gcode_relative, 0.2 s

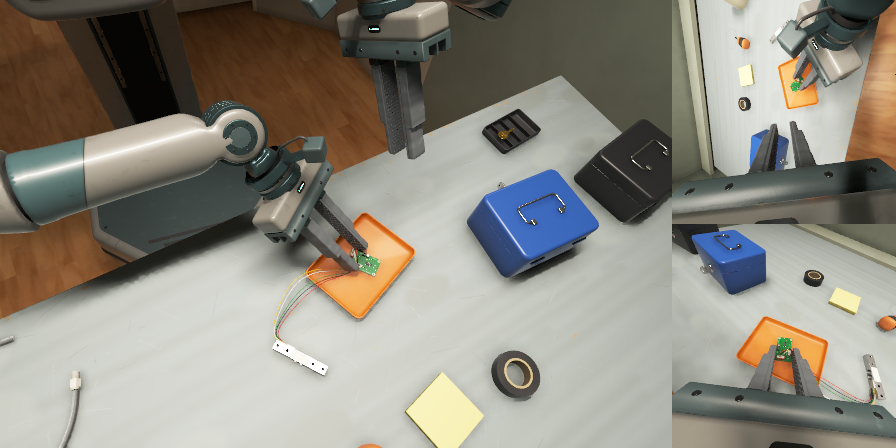R 607 277 23, 49 52 -70, 74 -68 1, 29. L 542 354 182, 51 13 -85, -77 -36 -52, 22. Camera 834 110 621, -42 23 -88, 33 94 9

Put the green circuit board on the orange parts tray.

T1 G91 G1 X0.0 Y0.6 Z-0.2 A0.4 B0.3 C0.0 S39.8
